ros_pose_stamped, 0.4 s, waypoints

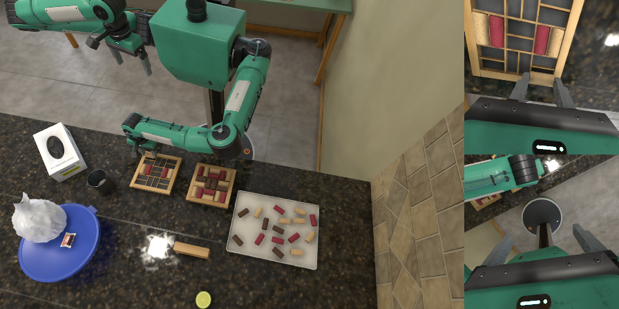R 355 -101 435, 0 0 -100, -10 -99 0, 110. L 480 -87 56, 2 -1 -100, 16 -99 1, 44. Base. Camera 886 453 1049, -47 -17 -87, -36 93 0
right_pose: {position: {x: 0.3550, y: -0.1008, z: 0.4346}, orientation: {x: -0.999, y: 0.052, z: 0.001, w: 0.000}}
right_gripper: {position: 0.1100}
left_pose: {position: {x: 0.4803, y: -0.0870, z: 0.0564}, orientation: {x: 0.997, y: 0.078, z: 0.008, w: 0.004}}
left_gripper: {position: 0.0441}
base: {forward: 0.0000, left: 0.0000, turn_left: 0.000}

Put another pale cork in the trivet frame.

right_pose: {position: {x: 0.3551, y: -0.1011, z: 0.4346}, orientation: {x: -0.999, y: 0.050, z: 0.002, w: -0.001}}
left_pose: {position: {x: 0.4808, y: -0.0869, z: 0.0405}, orientation: {x: 0.997, y: 0.078, z: 0.008, w: 0.004}}
left_gripper: {position: 0.0399}
base: {forward: 0.0000, left: 0.0002, turn_left: 0.000}
